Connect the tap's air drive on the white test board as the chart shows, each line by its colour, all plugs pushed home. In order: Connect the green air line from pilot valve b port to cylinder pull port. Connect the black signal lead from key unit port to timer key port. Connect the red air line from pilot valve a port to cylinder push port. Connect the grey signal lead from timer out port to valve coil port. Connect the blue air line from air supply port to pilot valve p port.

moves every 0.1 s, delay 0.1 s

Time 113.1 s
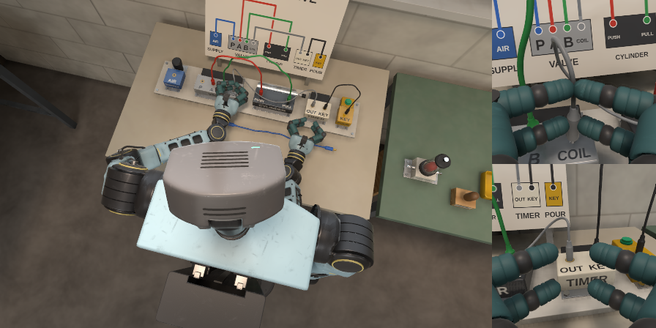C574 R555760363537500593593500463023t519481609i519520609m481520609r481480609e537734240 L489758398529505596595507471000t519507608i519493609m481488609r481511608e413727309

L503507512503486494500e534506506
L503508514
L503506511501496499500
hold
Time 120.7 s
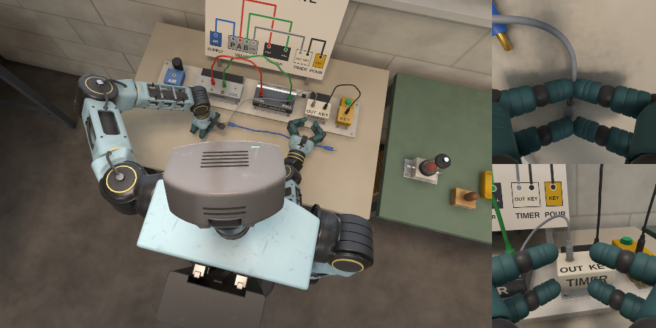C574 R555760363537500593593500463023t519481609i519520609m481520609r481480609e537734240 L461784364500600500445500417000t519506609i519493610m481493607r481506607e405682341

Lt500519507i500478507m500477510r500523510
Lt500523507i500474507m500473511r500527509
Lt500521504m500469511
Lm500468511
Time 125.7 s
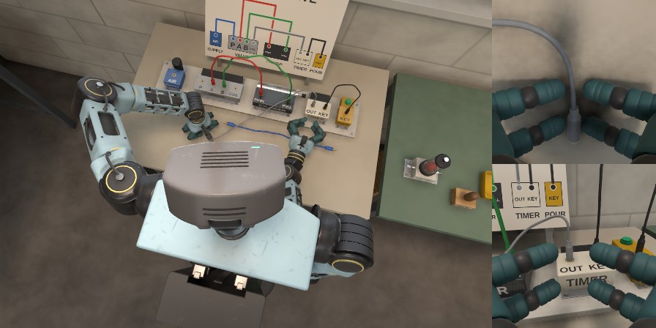C574 R555760363537500593593500463023t519481609i519520609m481520609r481480609e537734240 L456788363500600500415500447012t519514608i519486608m481486609r481514608e404682340

Lt500496501i500504501r500496501
Lt500496501i500504501m500499501r500501501
Lt500495500i500505500
Lt500495500i500505500m500499500
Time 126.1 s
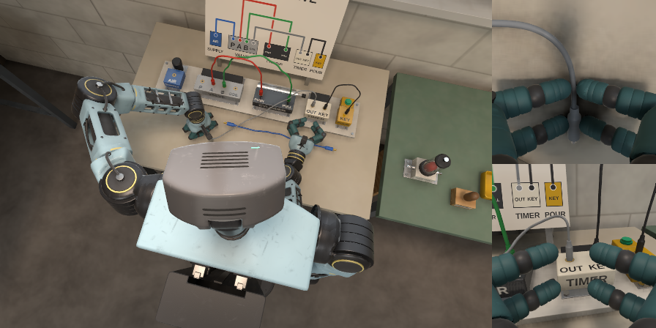C574 R555760363537500593593500463023t519481609i519520609m481520609r481480609e537734240 L456788363500600501415501447002t519509609i519491609m481488609r481513609e404682340

Lt500495500i500505500
Lt500499499i500502499m500502499r500498499
Lt500498498i500504497m500505498r500495498
Lt500497497i500505496m500505497r500494497
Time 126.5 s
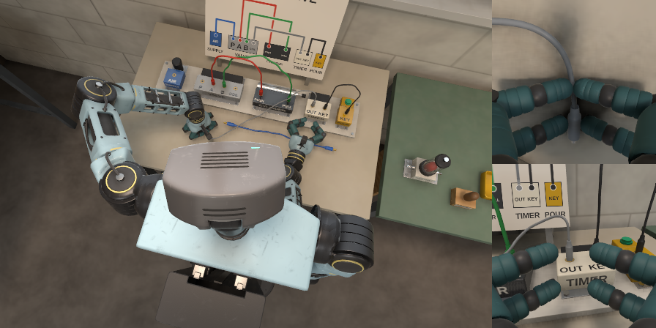C574 R555760363537500593593500463023t519481609i519520609m481520609r481480609e537734240 L456788363501600500415501447000t519507610i519491610m481488609r481513609e403682340

L500498499
L500494499
L500490499
L501486498m500504498
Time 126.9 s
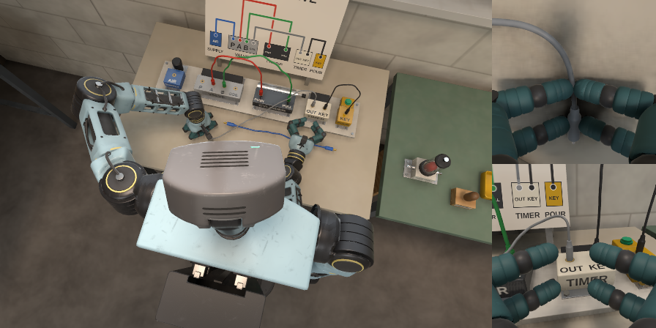C574 R555760363537500593593500463023t519481609i519520609m481520609r481480609e537734240 L456788363500600500415500447000t519507609i519492609m481489609r481512609e403682340

L501483499
L501482499e496489500
L500486499
hold
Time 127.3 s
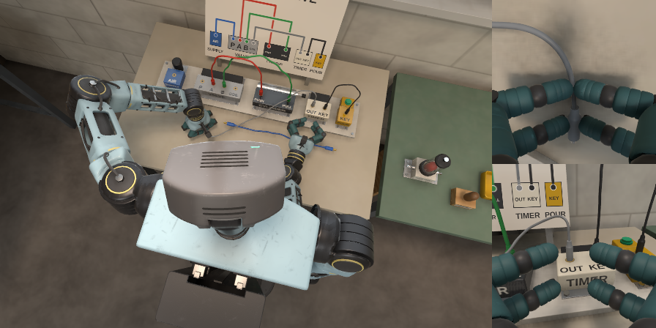C574 R555760363537500593593500463023t519481609i519520609m481520609r481480609e537734240 L456782363500600500415501447000t519507609i519492609m481489609r481512609e401680339

hold
hold
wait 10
L502492500500498499500i500506497m500505497r500495497
L504484500499496496500t500496497i500507496m500506496r500494496
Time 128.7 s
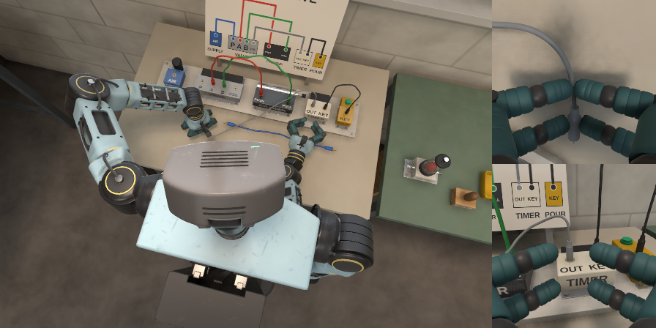C574 R555760363537500593593500463023t519481609i519520609m481520609r481480609e537734240 L456781363500600500415500447000t519507609i519492609m481489609r481512609e401678340

L508478502498493492500
L511476503497490488500t500495497
L515476505497488484500
L517477506497486482500
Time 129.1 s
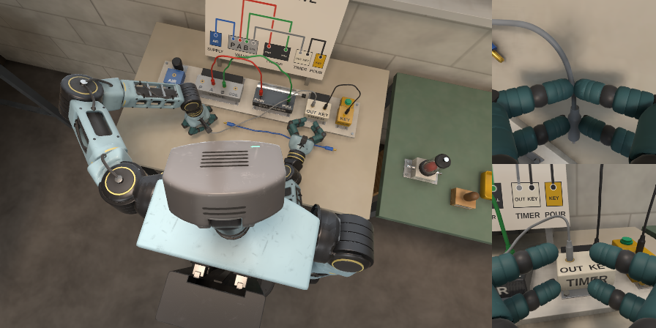C574 R555760363537500593593500463023t519481609i519520609m481520609r481480609e537734240 L458776364507600499419505442000t519507609i519492609m481489609r481512609e398676338

L519479507496485481500i500507495
L520481508496484480500
L520484509496484480500
L520485510496484480500
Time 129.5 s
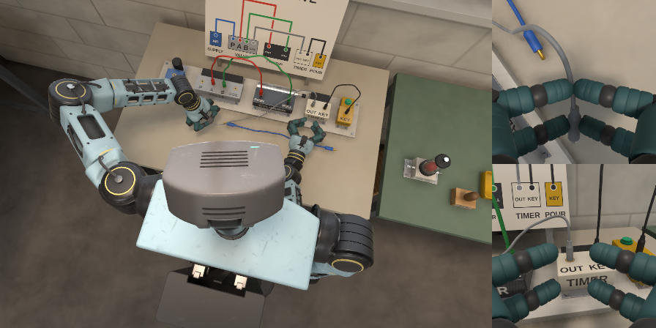C574 R555760363537500593593500463023t519481609i519520609m481520609r481480609e537734240 L464769366527596498432518429000t519507609i519492609m481489609r481512609e393676334

L520486510496484480500
L520488510496484480500
L519489510497484479500
L518490511497484480500
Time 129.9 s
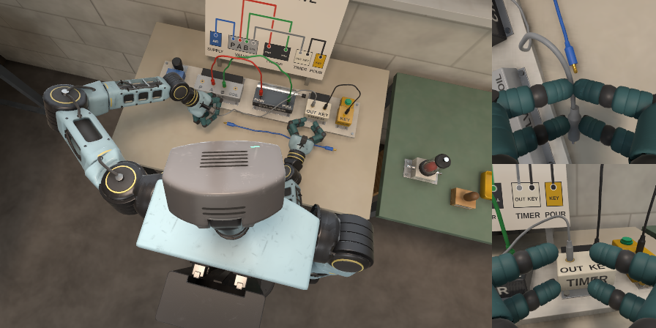C574 R555760363537500593593500463023t519481609i519520609m481520609r481480609e537734240 L471764369548588500451527417000t519507609i519492609m481489609r481512609e390678332

L517491511498483480500
L517492511499483481500
L516494511501481482500m500506496e497508495
L516495511502480484500e499507497
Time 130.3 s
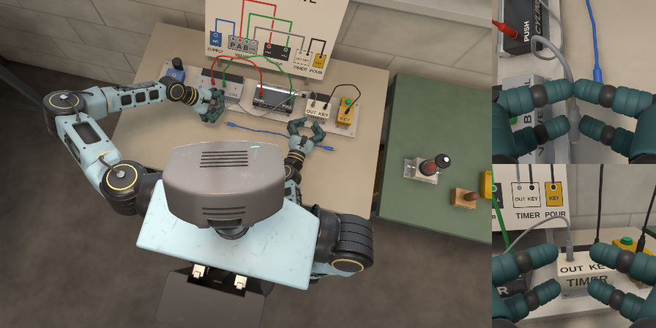C574 R555760363537500593593500463023t519481609i519520609m481520609r481480609e537734240 L477761374565575508474532409000t519506609i519492609m481489609r481512608e389681329

L516496511504479485500e501504500
L516496510504479485500e505500505
L516496510505479485500r500494496e511494512
L514496510505479485500e515491516
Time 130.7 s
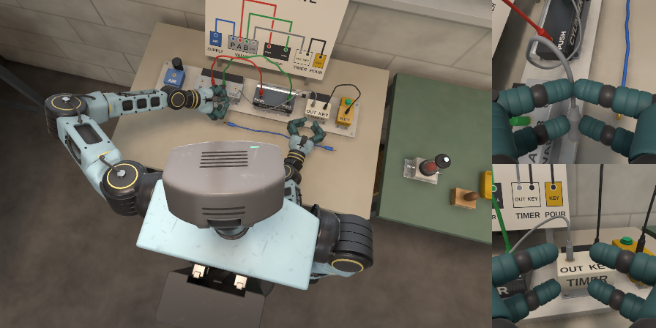C574 R555760363537500593593500463023t519481609i519520609m481520609r481480609e537734240 L482760378574563526501537407000t519506609i519492609m481489609r481512608e389683329

L512498511505479486500e517496516
L510498512504479486500
L509498512504479486500
L508499511504478486500
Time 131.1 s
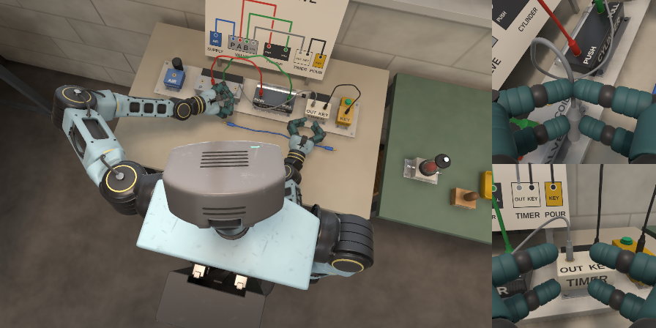C574 R555760363537500593593500463023t519481609i519520609m481520609r481480609e537734240 L487758383575549546528539412000t519506609i519492609m481489609r481512608e393681334

L508499511505478486500
L507499510505478486500
L506499510505479486500
L505499511505479486500
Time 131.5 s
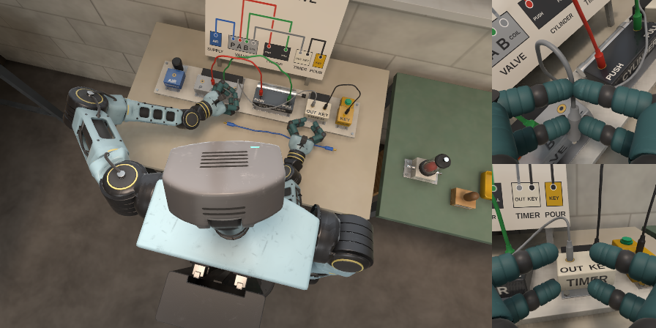C574 R555760363537500593593500463023t519481609i519520609m481520609r481480609e537734240 L489758387568535565554536424000t519506609i519492609m481489609r481512608e398687335

L505499510504479486500
L504500511504478486500e524525502
L503500510504478485500e525525501
L502501510505478485500e527526500
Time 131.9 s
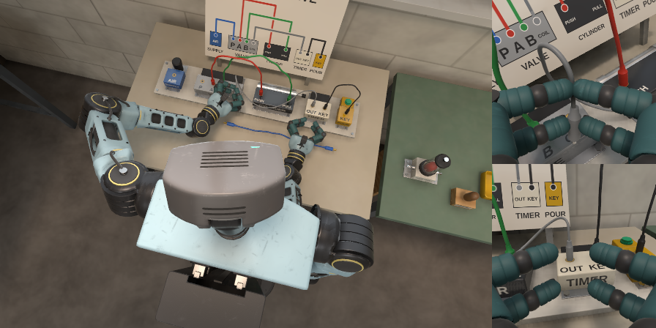C574 R555760363537500593593500463023t519481609i519520609m481520609r481480609e537734240 L490757392555522580575529441000t519506609i519492609m481489609r481512608e404695336

L502502510505478485500
L501502510505478486500
L501503510504479486500
L500503510504479486500
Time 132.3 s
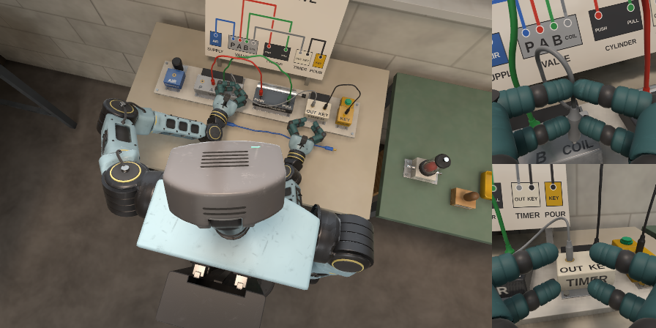C574 R555760363537500593593500463023t519481609i519520609m481520609r481480609e537734240 L490758396537510592591518462000t519506609i519492609m481489609r481512608e412703335

L500504510504481487500
L500504510504482488500
L501507512503487492500
L502509514501492495500e524509498
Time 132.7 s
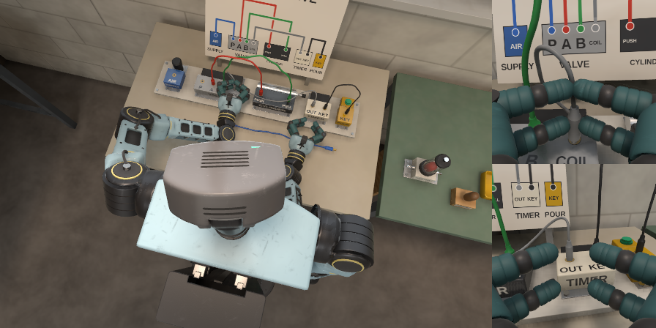C574 R555760363537500593593500463023t519481609i519520609m481520609r481480609e537734240 L489759400517502599598505483000t519506609i519492609m481489609r481512608e421710333

L502507511
L501503506500499499500
hold
hold
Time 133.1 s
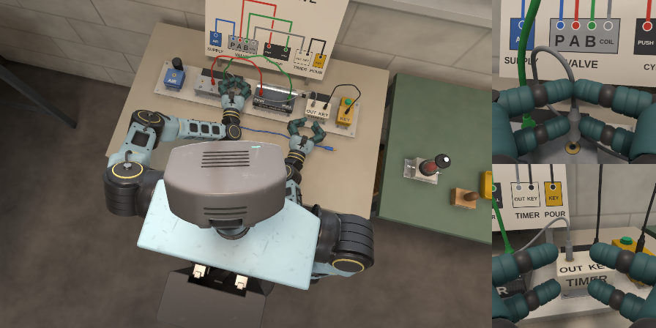C574 R555760363537500593593500463023t519481609i519520609m481520609r481480609e537734240 L489761404510500600600501490000t519506609i519492609m481489609r481512608e427713333

hold
L500501498
L500503498
L499504498
L500504499
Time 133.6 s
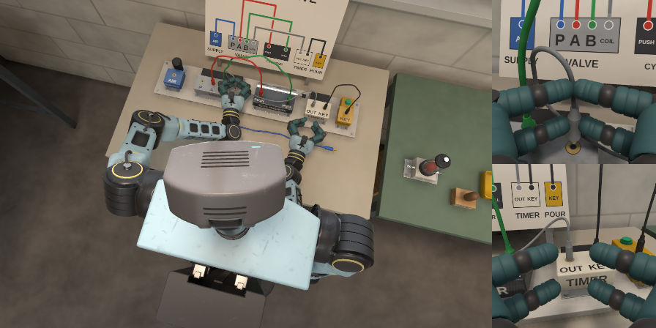C574 R555760363537500593593500463023t519481609i519520609m481520609r481480609e537734240 L489762404510500600600501490000t519506609i519492609m481489609r481512608e427713333

L500503500
L500502501
hold
hold
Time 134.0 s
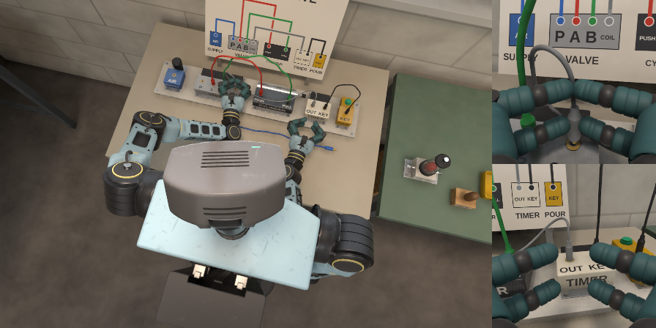C574 R555760363537500593593500463023t519481609i519520609m481520609r481480609e537734240 L489763404510500600600501490000t519506609i519492609m481489609r481512608e428713332

L500500499
hold
hold
hold
L500500499t500497498i500506496m500504498r500496498
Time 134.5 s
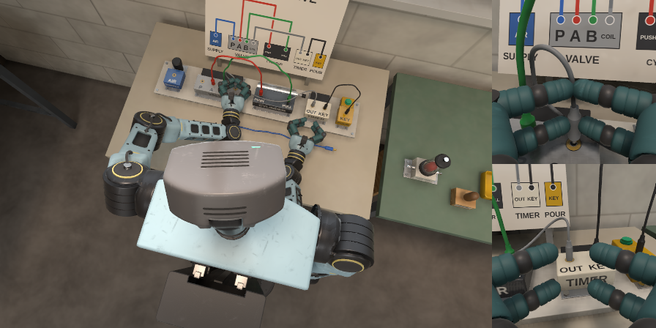C574 R555760363537500593593500463023t519481609i519520609m481520609r481480609e537734240 L489763405510500600600501490000t519506609i519492609m481491608r481510607e428714332

Li500507496m500504498r500496498
L500501499t500496498
Lt500496497
Li500507495
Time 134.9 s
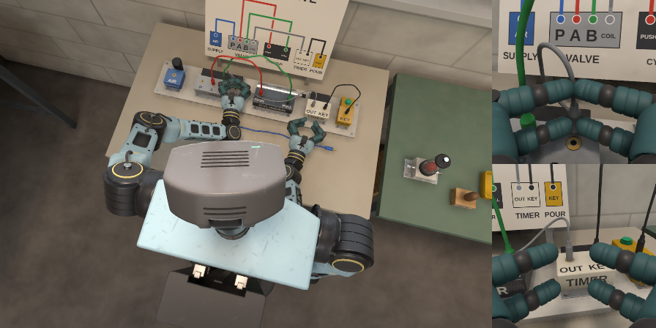C574 R555760363537500593593500463023t519481609i519520609m481520609r481480609e537734240 L489764405510500600600501490000t519506609i519493609m481491608r481509608e428714332

Lr500495497
hold
Lm500505497
hold
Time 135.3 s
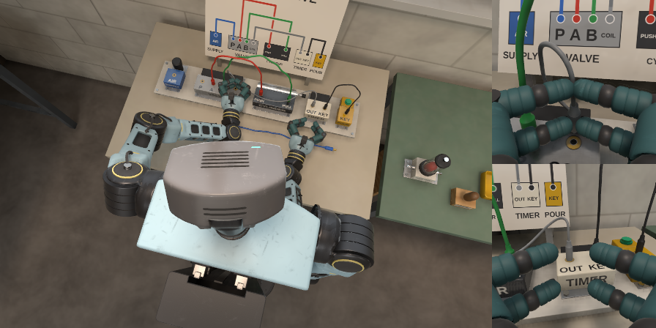C574 R555760363537500593593500463023t519481609i519520609m481520609r481480609e537734240 L489764404510500600600501490000t519506609i519493609m481491608r481509608e428714332

L499496498
L497488495
L495483492498503502500
L494483490496508504500
L493487489493513507500e464477508
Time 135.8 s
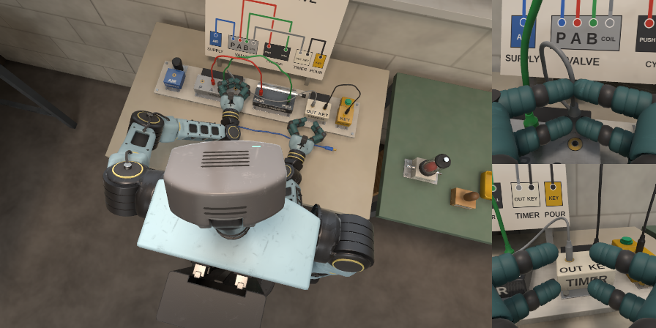C574 R555760363537500593593500463023t519481609i519520609m481520609r481480609e537734240 L488761403510501599599501490000t519506609i519493609m481491608r481509608e425713332

L492490488491516508500e461473507
L491492487490518509500e460470506
L491493486489519510500t500496498i500506496m500501499r500499500
L491494486489520510500i500507496m500502499r500499500
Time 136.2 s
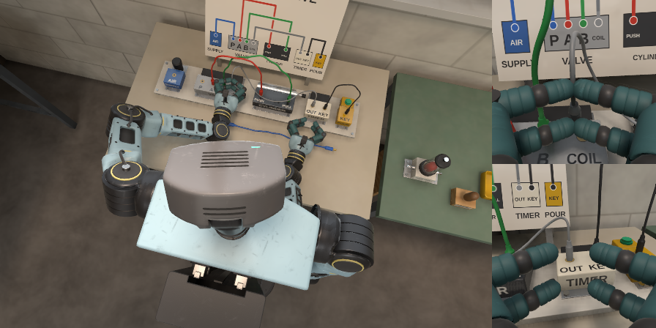C574 R555760363537500593593500463023t519481609i519520609m481520609r481480609e537734240 L486758400525512596596507474000t519506609i519493609m481494607r481507606e413705335

L491495485489521511500t500495497i500507495r500498499
L491496486489521510500
L491497486489520510500i500508495
L492498486488520510500m500503498
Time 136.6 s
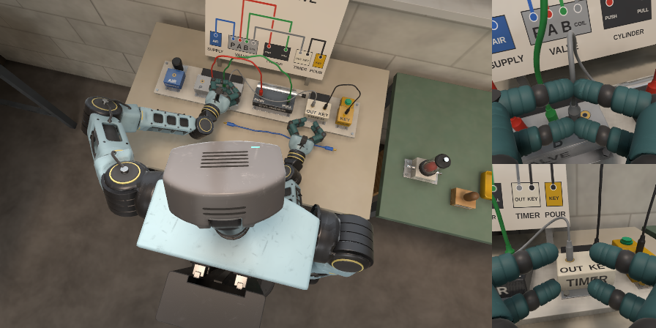C574 R555760363537500593593500463023t519481609i519520609m481520609r481480609e537734240 L484757395543527586587513453000t519506609i519493609m481494607r481507606e401695334

L491498486488520511500
L492499486488521511500
L492499487489521510500
L492500487488521510500
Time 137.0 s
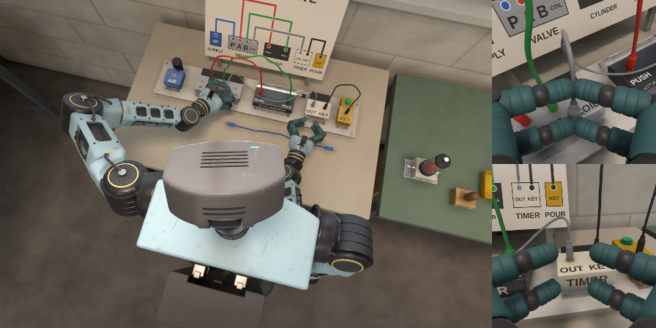C574 R555760363537500593593500463023t519481609i519520609m481520609r481480609e537734240 L481757391556543571573515433000t519506609i519493609m481494607r481507606e393686332

L492500487488520510500
L492500487488520510500e503465509
L493500487488520510500
L492501488488520511500
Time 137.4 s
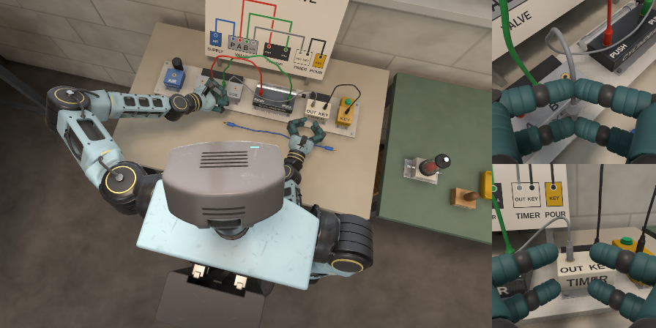C574 R555760363537500593593500463023t519481609i519520609m481520609r481480609e537734240 L479757386564557551554513417000t519506609i519493609m481494607r481507606e390677332

L491502489488520511500
L491502489488520512500e513474511
L491503489488520512500e515482511
L491503489488520512500e513487509
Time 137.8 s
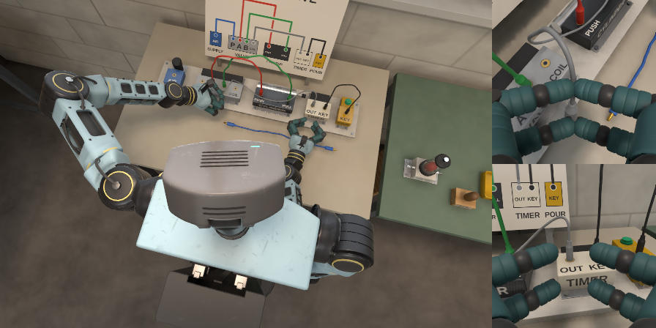C574 R555760363537500593593500463023t519481609i519520609m481520609r481480609e537734240 L476758382566569528534506406000t519506609i519493609m481494607r481507606e394667335

L491504490489520512500e513494509
L492504490489520511500e511502508
L492505490489520511500e513505509
L492506489488520512500e514509510
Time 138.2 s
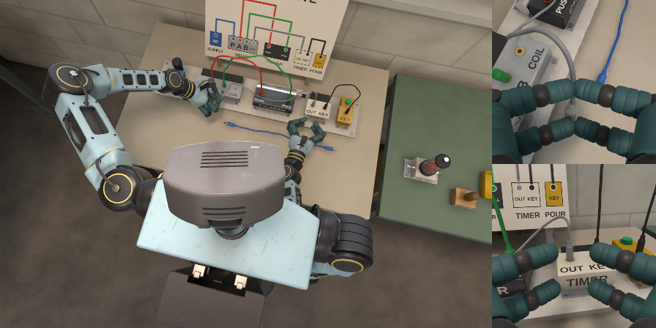C574 R555760363537500593593500463023t519481609i519520609m481520609r481480609e537734240 L473760378561579505512497401000t519506609i519493609m481494607r481507606e397665338

L492506489488520512500e517510511
L493507489490519512500e517510511
Re504501501 L492507489492518512500e517510509
L493508488498516513500e513506507
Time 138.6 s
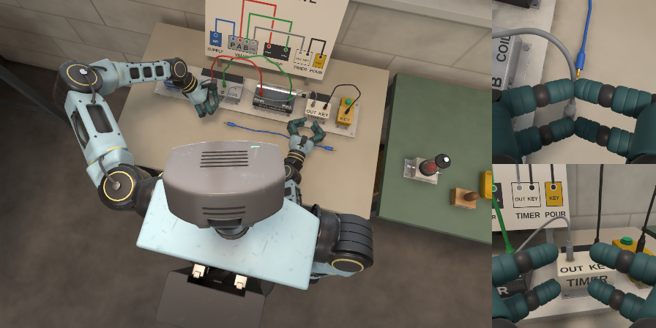C574 R555760363537500593593500463023t519481609i519520609m481520609r481480609e537734240 L470762374549585482490485402000t519506609i519494609m481494607r481507606e402668341

L493509487504515515500e510500505
L493510486510513516500e506495503
L493510487514513516500e505494503
L493511487515512516500e506493503
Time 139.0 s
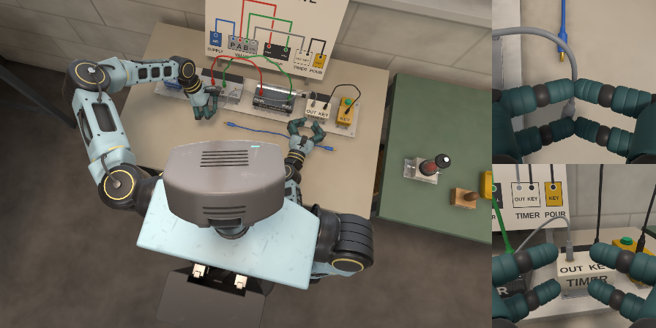C574 R555760363537500593593500463023t519481609i519520609m481520609r481480609e538734240 L467766371532592476476483404000t519506609i519494609m481494607r481507606e405668343

L493513487515512516500e506495503
L493516486515512516500e510500505
L493519486515512515500e510504505
L493525487513511513500e508514503
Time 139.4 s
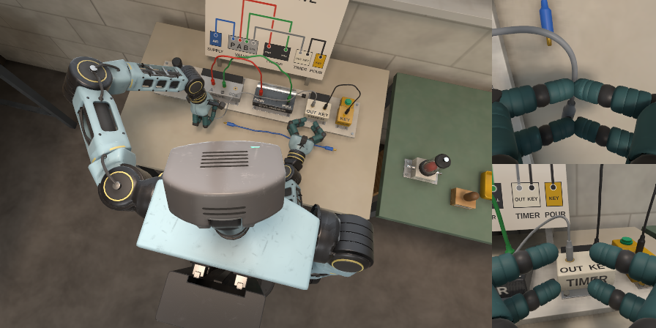C574 R555760363537500593593500463023t519481609i519520609m481520609r481480609e538734240 L464770367512599489466493406000t519506609i519494609m481494607r481507606e407667343

L493533487509507508500r500497499e502525500
L493537489e499533497
L495536492e499533496
L496527495t500497498i500505497m500501500r500499500e499526496
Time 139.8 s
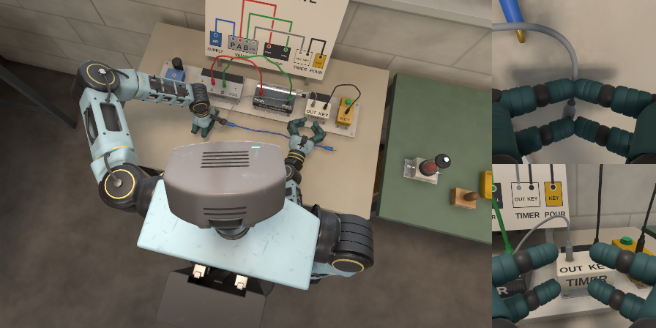C574 R555760363537500593593500463023t519481609i519520609m481520609r481480609e538734239 L462780363501600499457500410000t519506609i519493609m481494607r481507607e408673344

L498516497t500509504i500493503m500490506r500510506e499517497
Lt500519507i500478507m500476510r500523510
Lt500524507i500473507m500475510r500526509
L500503499500500500500t500521504m500471510
